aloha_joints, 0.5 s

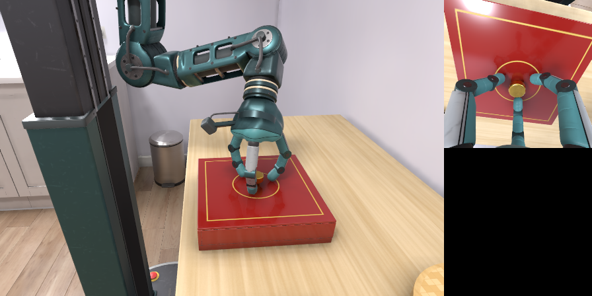R joints 22 -15 121 -41 -100 -100, 247 -144 929, 1 -1 -100, 35 94 0, 52, tips 0 -35 152, 29 17 152, -29 17 152. Torso joints 829. Base. Camera 146 -612 1239, 7 89 -46, 100 -8 -1
[0.379, -0.269, 2.106, -0.716, -1.753, -1.754, 0.35, 0.000, -0.035, 0.152, 0.029, 0.017, 0.152, -0.029, 0.017, 0.152, 0.829, 0.000, 0.000, 0.000]

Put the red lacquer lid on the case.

[0.469, -0.254, 2.384, -0.749, -1.917, -2.020, 0.41, 0.000, -0.039, 0.152, 0.034, 0.020, 0.152, -0.033, 0.020, 0.152, 0.829, 0.000, 0.000, 0.000]
